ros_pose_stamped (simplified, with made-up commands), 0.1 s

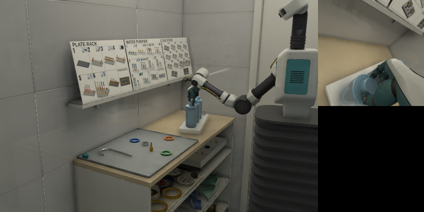R 573 -361 203, 1 0 -100, 62 -79 0, 20, tips 17 23 124, 16 72 126, 7 45 63, -10 43 56, -22 42 51. Base. Camera 85 1544 654, 34 -91 -24, -94 -35 0
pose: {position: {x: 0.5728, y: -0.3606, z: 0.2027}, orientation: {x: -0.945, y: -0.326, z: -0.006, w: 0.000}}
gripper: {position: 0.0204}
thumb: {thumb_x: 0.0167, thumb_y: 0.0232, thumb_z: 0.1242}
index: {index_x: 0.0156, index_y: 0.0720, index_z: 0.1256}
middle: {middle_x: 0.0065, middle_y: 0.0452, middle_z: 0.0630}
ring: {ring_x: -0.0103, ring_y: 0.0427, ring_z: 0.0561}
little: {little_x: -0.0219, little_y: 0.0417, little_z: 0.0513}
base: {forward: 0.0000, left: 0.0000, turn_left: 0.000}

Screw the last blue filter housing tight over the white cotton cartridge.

pose: {position: {x: 0.5713, y: -0.3605, z: 0.2030}, orientation: {x: -0.998, y: -0.065, z: 0.001, w: -0.001}}
gripper: {position: 0.0054}
thumb: {thumb_x: 0.0165, thumb_y: 0.0372, thumb_z: 0.1211}
index: {index_x: 0.0174, index_y: 0.0536, index_z: 0.1211}
middle: {middle_x: 0.0066, middle_y: 0.0444, middle_z: 0.0635}
ring: {ring_x: -0.0106, ring_y: 0.0425, ring_z: 0.0562}
little: {little_x: -0.0215, little_y: 0.0417, little_z: 0.0512}
base: {forward: 0.0000, left: 0.0000, turn_left: 0.001}
